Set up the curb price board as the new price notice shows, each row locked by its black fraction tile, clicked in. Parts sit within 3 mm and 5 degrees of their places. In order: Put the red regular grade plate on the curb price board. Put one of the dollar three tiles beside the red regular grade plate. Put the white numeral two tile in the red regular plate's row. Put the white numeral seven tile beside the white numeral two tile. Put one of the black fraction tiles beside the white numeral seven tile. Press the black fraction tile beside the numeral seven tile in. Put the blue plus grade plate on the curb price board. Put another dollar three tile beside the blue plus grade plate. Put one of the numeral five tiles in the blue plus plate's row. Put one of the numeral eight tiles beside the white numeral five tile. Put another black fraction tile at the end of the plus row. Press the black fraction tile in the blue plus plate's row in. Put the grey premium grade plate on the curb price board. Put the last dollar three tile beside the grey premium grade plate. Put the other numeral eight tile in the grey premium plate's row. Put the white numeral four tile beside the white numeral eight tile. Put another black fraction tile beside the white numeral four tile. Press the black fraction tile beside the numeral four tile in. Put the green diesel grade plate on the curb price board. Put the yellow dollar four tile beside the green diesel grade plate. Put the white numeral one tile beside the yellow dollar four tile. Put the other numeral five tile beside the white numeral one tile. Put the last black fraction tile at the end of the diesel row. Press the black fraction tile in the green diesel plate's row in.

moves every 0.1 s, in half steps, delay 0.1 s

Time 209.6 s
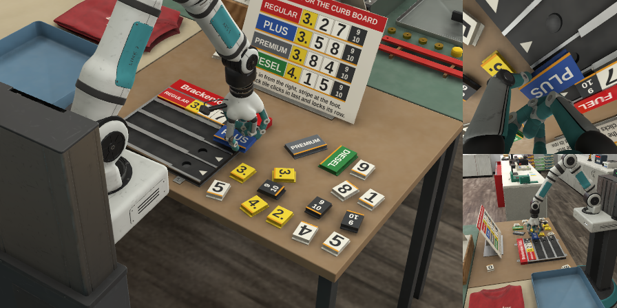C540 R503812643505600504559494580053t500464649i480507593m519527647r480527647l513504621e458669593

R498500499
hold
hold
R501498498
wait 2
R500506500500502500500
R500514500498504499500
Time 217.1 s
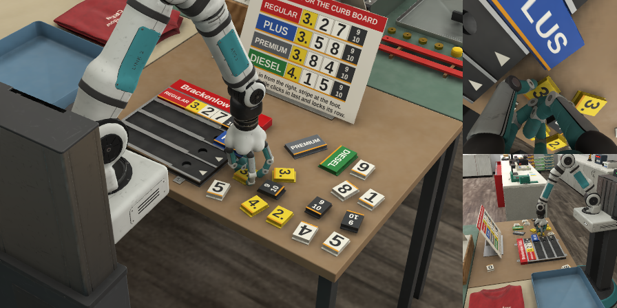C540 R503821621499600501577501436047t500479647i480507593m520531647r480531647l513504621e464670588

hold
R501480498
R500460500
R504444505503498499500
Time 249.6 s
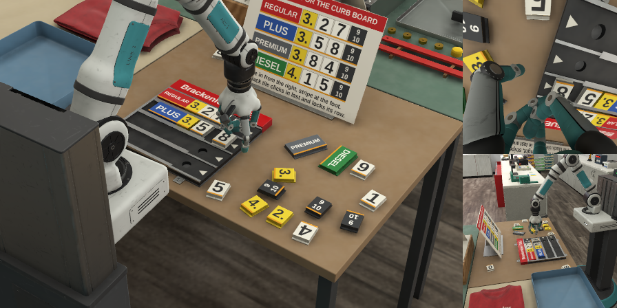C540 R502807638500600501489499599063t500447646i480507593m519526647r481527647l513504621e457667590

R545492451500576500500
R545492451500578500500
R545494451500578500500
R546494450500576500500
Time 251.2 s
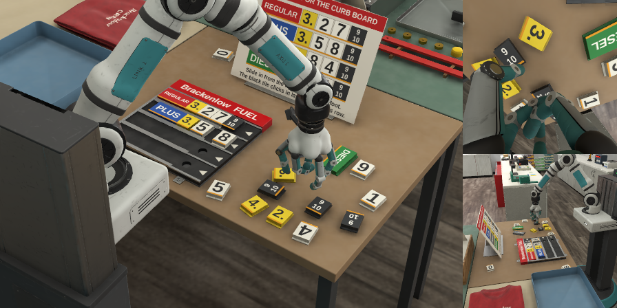C540 R541806597500600502583501444063t500447646i480507593m519526647r481527647l513504621e473670573

R545506451500576500500
R544506451500576500500
R544506451500578500500
R545504451500578500500
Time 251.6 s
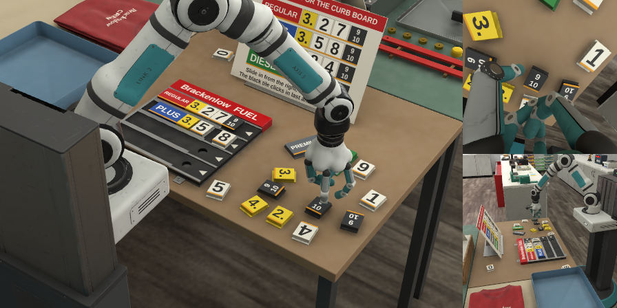C540 R551808587500600502537501407063t500447646i480507593m519526647r481527647l513504621e479674569

R543506452500576500500
R539508455500572500500
R537512458500566500500
R528514467500552500500
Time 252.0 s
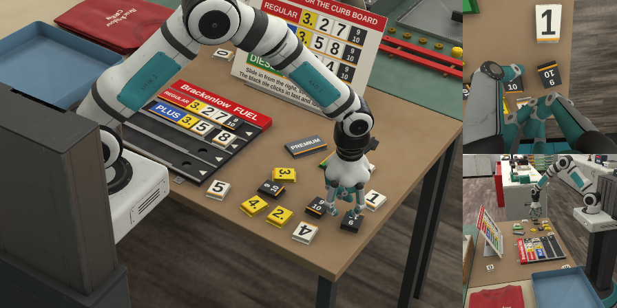C540 R562810576500600502476502403063t500447646i480507593m519526647r481527647l513504621e486679564

R517514480500534500500
R507510490500518500500
R502506496
hold
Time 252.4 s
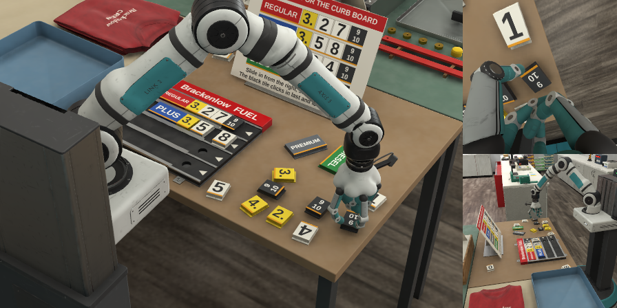C540 R564813573500600502460502408063t500447646i480507593m519526647r481527647l513504621e489682563

hold
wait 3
R496498500
hold
hold
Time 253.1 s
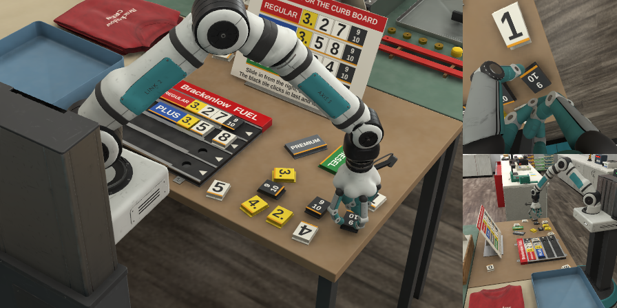C540 R564813573500600502460502408063t500447646i480507593m519526647r481527647l513504621e489682563

hold
R497508501
R496520503
R497526501499500497500
R497524501
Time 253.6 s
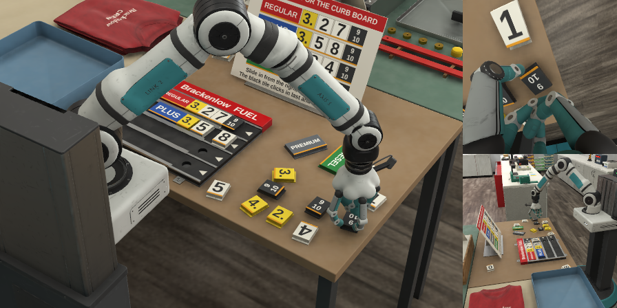C540 R564816573500600502460502408063t500447646i480507593m519526647r481527647l513504621e490684564

R496518500
R496510498
hold
hold
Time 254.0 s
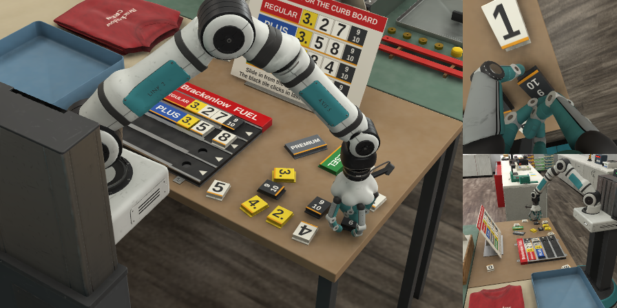C540 R564820573501600501460502408063t500447646i480507593m519526647r481527647l513504621e492685564

hold
Rt500508501m497497500r503496499
Rt500507502r503496500
Rt500507501m497496500r503496499
Rt500509501r502497500
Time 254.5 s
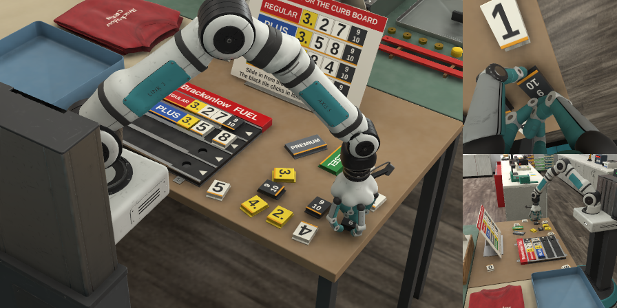C540 R564820573501600501460502408054t500453648i480507593m517524647r483524647l513504621e492685564

Rt500510500r501498500
Rt500510499
Rt500513498m498497500
Rt500513497m498494498r500497499
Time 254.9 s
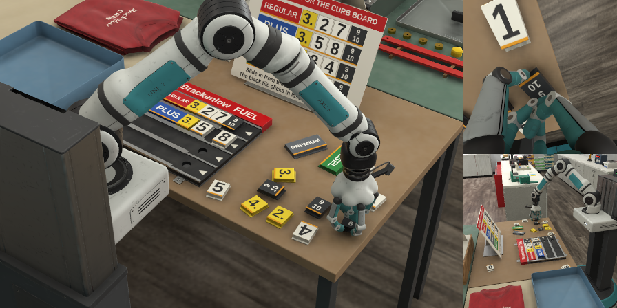C540 R564820573501600501460502408050t500459649i480507593m516524647r484523647l513504621e491685564

Rm497492497r500494498
Rm499490497r501491497
Rm500489497r500489497
hold
R498498499
R498484499
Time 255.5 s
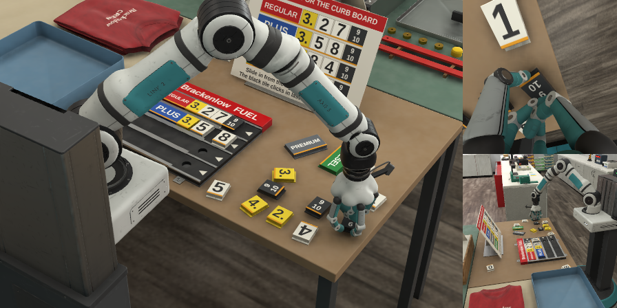C540 R564820573501600501460502408049t500460649i480507593m516524648r484523647l513504621e491685564

R497466501
R493452505500494500500
R486450513500486500500
R474462529500468500500
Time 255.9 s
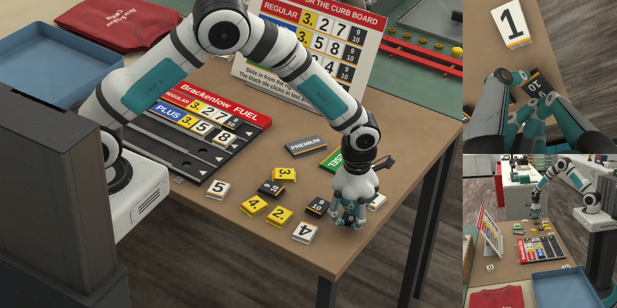C540 R563814574501600501462502407049t500460649i480507593m517524648r484523647l513504621e488682564

R459476544500448500500
R446484556501434498500
R441486562501428498500
R440488564501426498500
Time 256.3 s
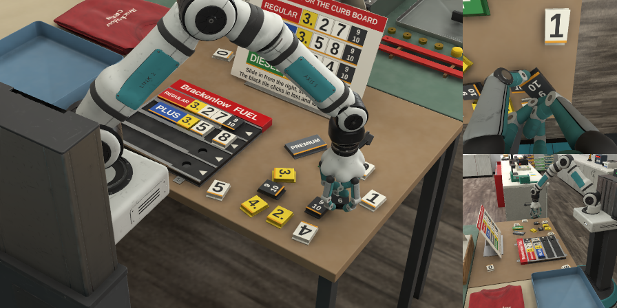C540 R554808584502600502504502400049t500460649i480507593m517524648r484523647l513504621e480674568

R442490564501426498500
R443492563501426498500
R441492562501426498500
R441494562502428496500
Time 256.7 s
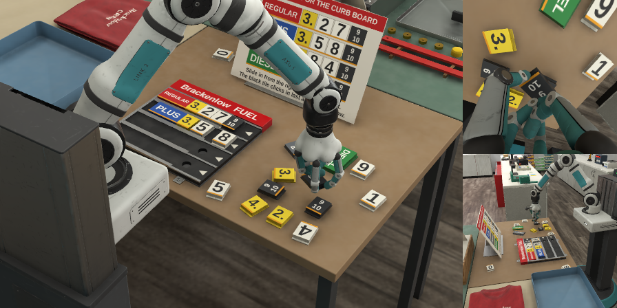C540 R542806599502600503557501418049t500460649i480507593m517524648r484523647l513504621e472670574

R441496562502428496500
R441498562499426497500
R443498563499426497500
R443500563502426496500
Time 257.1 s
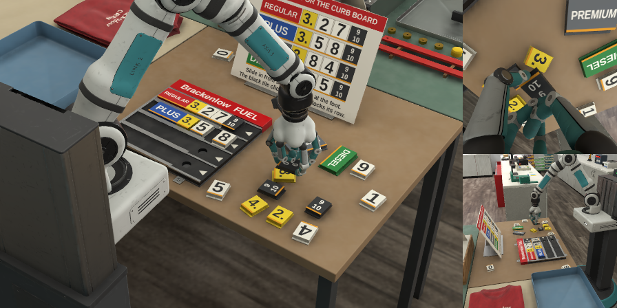C540 R531806611503600504589499454049t500460649i480507593m517524648r484523647l513504621e467668577

R441504562502426496500
R443504563500426496500
R443506563499426497500
R443508563499426497500
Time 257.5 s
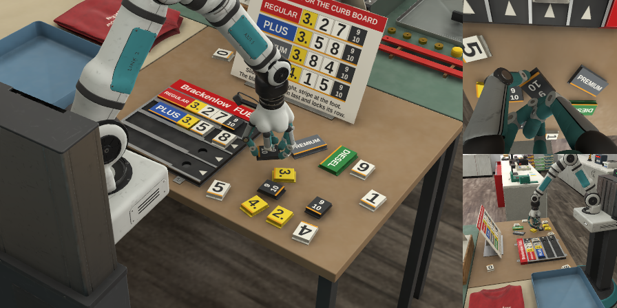C540 R517807627504600505599495516049t500460649i480507593m517524648r484523647l513504621e461667584

R444510561500428496500
R447510558500430496500
R450510553500436496500
R461510541499452497500
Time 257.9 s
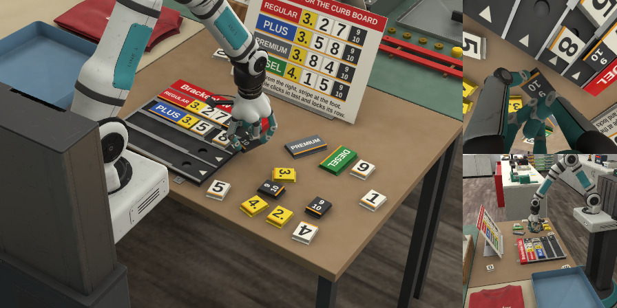C540 R505809640504600506576493564049t500460649i480507593m517524648r484523647l513504621e457668591

R475510526501468498500
R489506512503484499500
R496502503
R499500497500500500500
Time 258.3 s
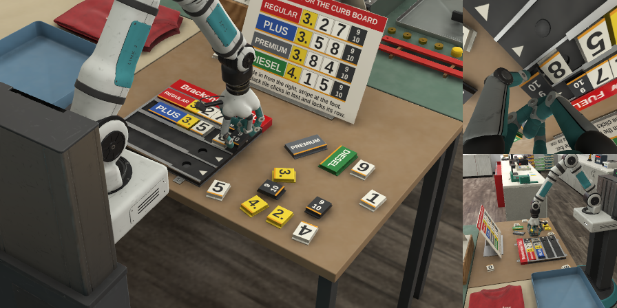C540 R500811646504600507561492579049t500460649i480507593m517524648r484523647l513504621e456669593

hold
hold
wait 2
R501500498
R502500496
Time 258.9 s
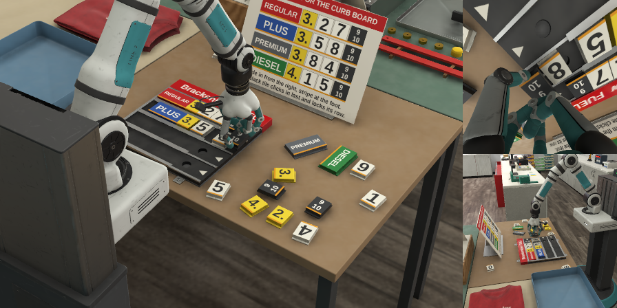C540 R500811646504600507561492579049t500460649i480507593m517524648r484523647l513504621e456669593

hold
hold
hold
R501506498499500502500
R502512501
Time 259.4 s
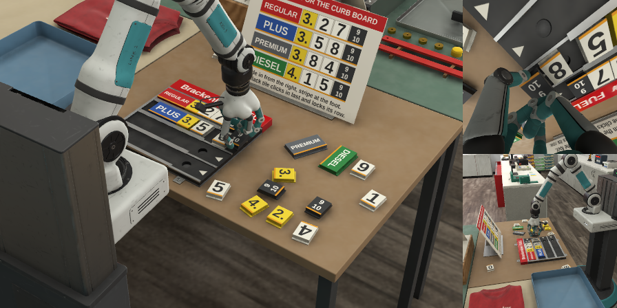C540 R500812645504600507561492579049t500460649i480507593m517524648r484523647l513504621e457669594

R499514502
R494510503
R485506508
R477502513
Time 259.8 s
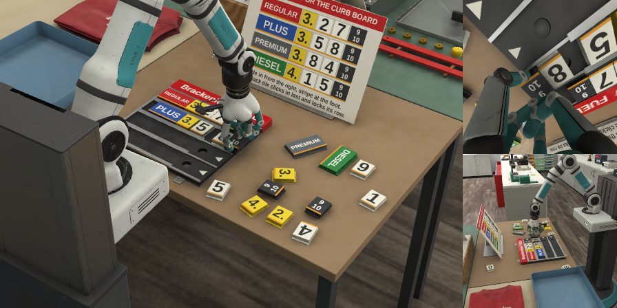C540 R500815647504600506561493579049t500460649i480507593m517524648r484523647l513504621e458671595

R473498517
R473498517
R473498517
R473498517
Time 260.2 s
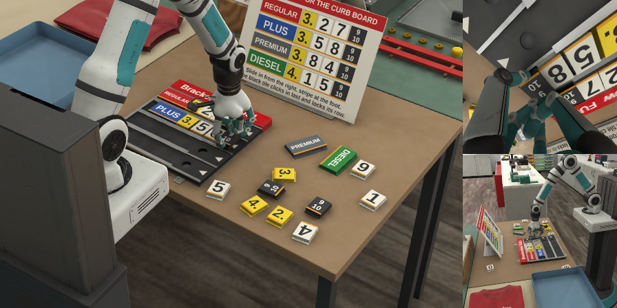C540 R494815651504600506561493579049t500460649i480507593m517524648r484523647l513504621e456671597

R473498517
R476498517
R481498510499500502500
R488500505
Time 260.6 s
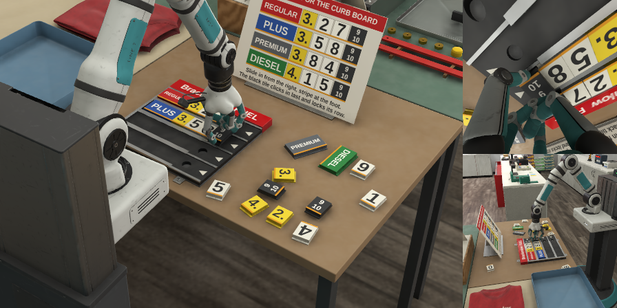C540 R488815655504600506561493579049t500460649i480507593m517524648r484523647l513504621e453671599

R496502503499500502500
R500502500499500502500
R501500498499500502500
R501500498497500501500
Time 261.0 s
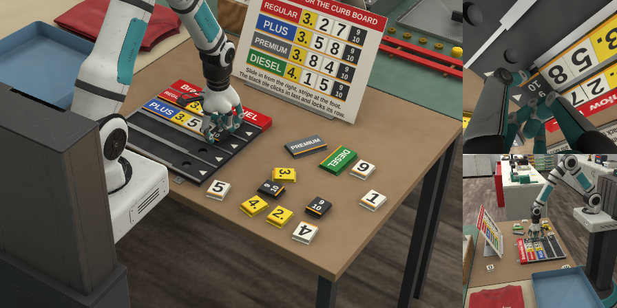C540 R487815655502600505561495579049t500460649i480507593m517524648r484523647l513504621e453671601

hold
hold
hold
Rt500490500m503504500r498503500
Rt500491499m502503499r498503499
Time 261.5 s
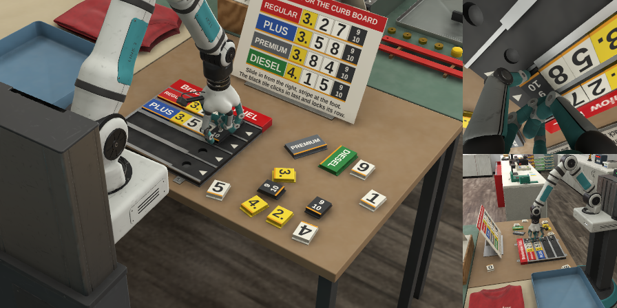C540 R487816655502600504561496579050t500458649i480507593m517524648r484522647l513504621e453672601

Rt500491499
Rt500490499m503505500r497504500
Rm504507502
Rt500496500
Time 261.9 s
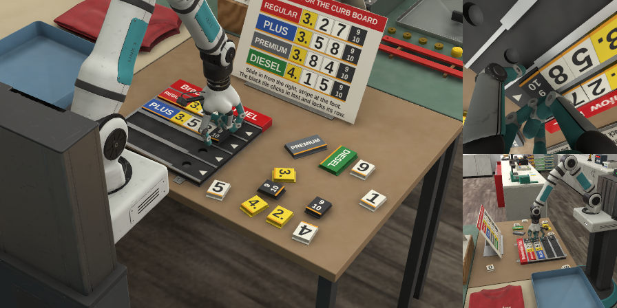C540 R487816655502600504561496579064t500446648i480507593m519526647r481527647l513504621e453672601

Rm502505502r499502501
Rm501504502r500501501
Rm500503502
Rm499502502
R501500498r500502501
Rm500504502
Rm501505501r500503501
R500502496m501506501
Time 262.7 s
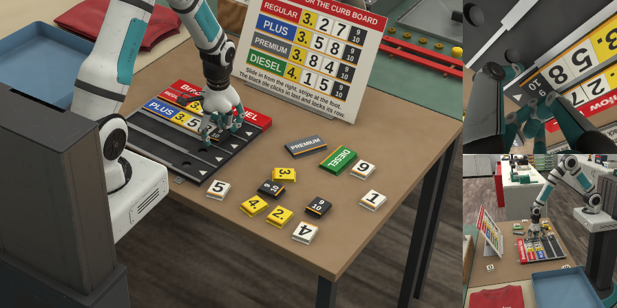C540 R487815655502600504561496579065t500445648i480507593m518526649r480527648l513504621e453672601

Rm501506500
R500500496
R499500497
Rm500499500r499499499
R502500501m500497501r498498499
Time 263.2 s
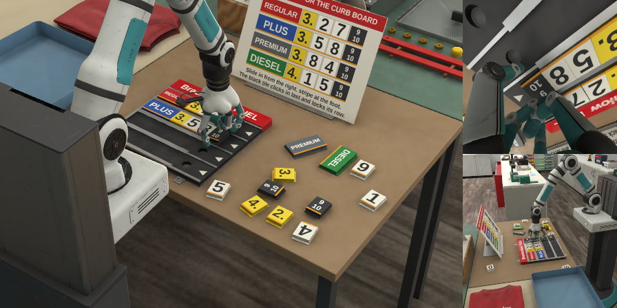C540 R487815655502600504561496579067t500445648i480507593m519529648r481529648l513504621e453671601

Rm501496501r498497499
R503500499m501497501r500499500
Rm502500500r501501500
Rm501503500
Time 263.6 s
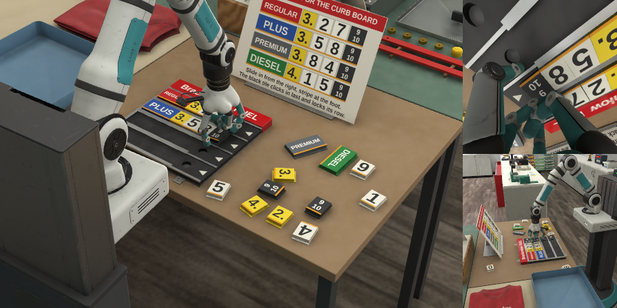C540 R487816655502600504561496579064t500445648i480507593m519524648r479526647l513504621e453672601

Rm500504500
Rm500506500
Rm498507500
Rm498508500
Rm498509500
Rm499509501
R501496498
Rm499505502
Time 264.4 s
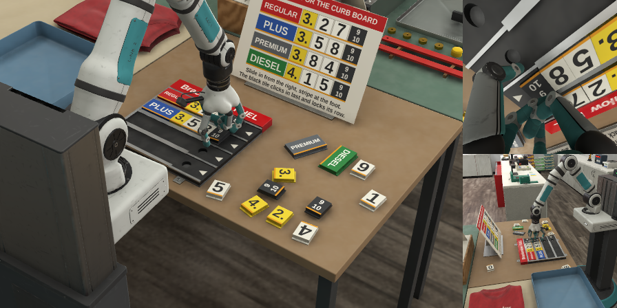C540 R487816655502600503561496579066t500445648i480507593m517528647r480527647l513504621e453672601

Rm499502501
Rm499499501
R503500499m501497501
Rm502496501
R501500498m503497501
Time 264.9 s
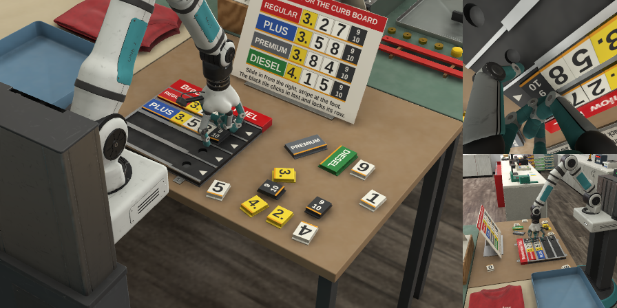C540 R487815655502600504561496579064t500445648i480507593m517526648r481527647l513504621e453672601

Rm504499501r499501501
Rm501502500
Rm499503500r499502502
hold
Rm498504500r499503502
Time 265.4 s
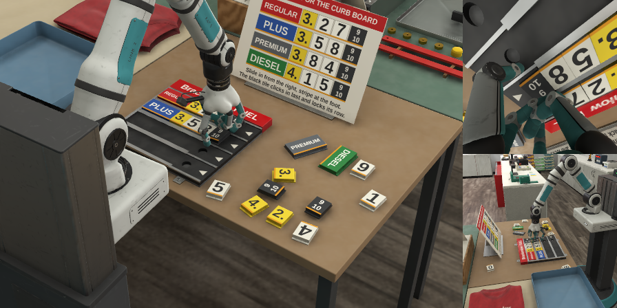C540 R487815655502600504561496579064t500445648i480507593m519526648r481527648l513504621e453672601

Rm498506499r498504501
R501500498m498507499r498505500
R501492498
R503484499m501505502
R501472498m502500502r499502500
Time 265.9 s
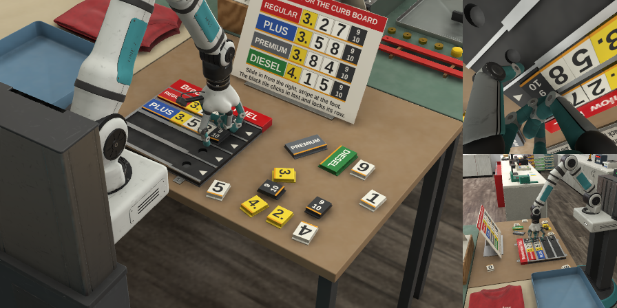C540 R487814655502600504561496579069t500445648i480507593m517531647r479530648l513504621e453671600

R499466497t500502499m503497500r500498499
R499466497t500503499m502496499r501497499
R501470498t500503499
R501478498m501499499
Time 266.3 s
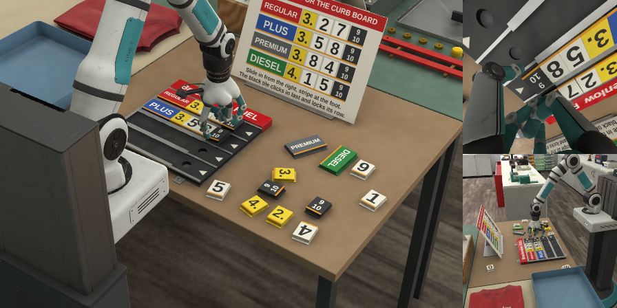C540 R487808655502600504561496579067t500447647i480507593m520529648r479529647l513504621e450668596

R501486498
Rt500501500
hold
hold
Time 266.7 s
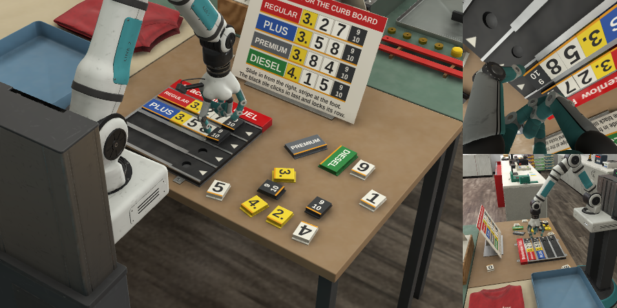C540 R487806655502600504561496579065t500448647i480507593m520528647r480529647l513504621e450667595

R500498500496498498500
R499496502494498495500
R500496504489498490500
R500498504486498488500
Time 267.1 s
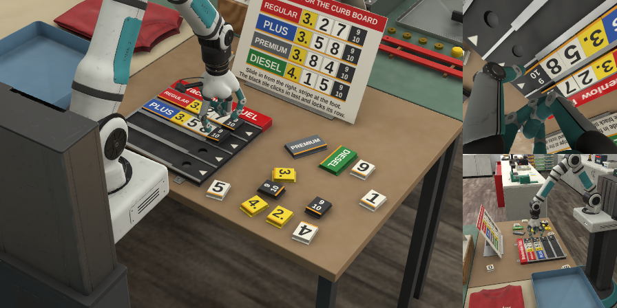C540 R488805656506600499560497580065t500449647i480507593m520528647r480528647l513504621e449668597

R498500504490498493500
hold
hold
hold
R510500507510498498500
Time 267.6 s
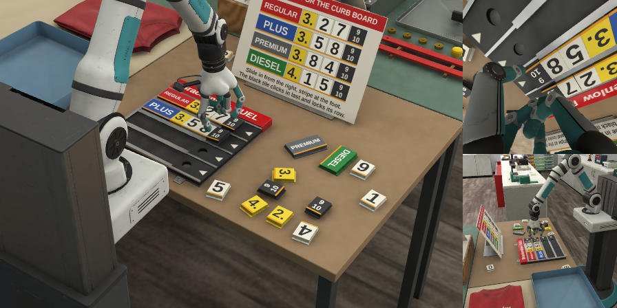C540 R487805657509599495559499580065t500449647i480507593m520528647r480528647l513504621e448669599

R518504518520498497500
R519508524524498497500
R519510524526500498500
R517510515522500498500
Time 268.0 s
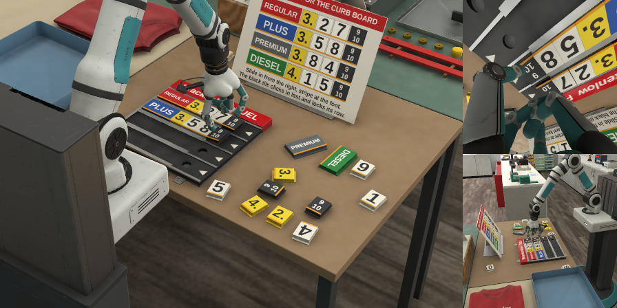C540 R490807661511599506558489580065t500449647i480507593m520528647r480528647l513504621e449668598

R510512507513500497500
R504516502505500498500
R502516501
R501512498
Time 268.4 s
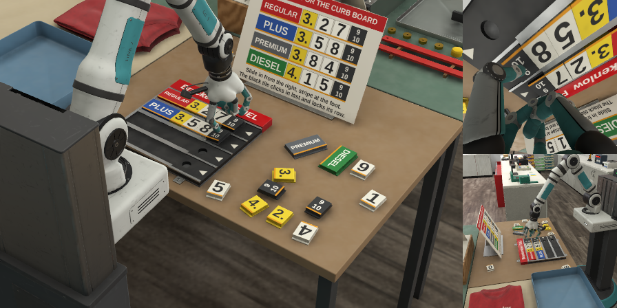C540 R493810664513598516558479579065t500449647i480507593m520528647r480528647l513504621e451670599

R502508496
R509504491
R519502485t500500499
R528502476t500501499
